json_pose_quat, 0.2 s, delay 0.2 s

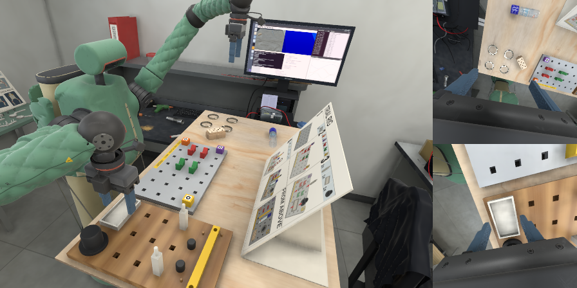R 493 -514 1131, 0 1 -100, 100 -5 0, 63. L 632 110 1401, 0 0 -100, 0 -100 0, 110. Base. Camera 817 -861 1581, -20 83 -52, 96 27 6
{"right": {"position": [0.493, -0.514, 1.131], "rotation": [0.004, -0.726, -0.688, -0.005], "gripper": 0.063}, "left": {"position": [0.632, 0.110, 1.401], "rotation": [0.001, -1.000, -0.001, 0.001], "gripper": 0.110}, "base": [0.000, 0.000, 0.000]}

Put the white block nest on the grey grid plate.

{"right": {"position": [0.493, -0.512, 1.129], "rotation": [0.003, -0.726, -0.688, -0.002]}, "left": {"position": [0.633, 0.111, 1.401]}}
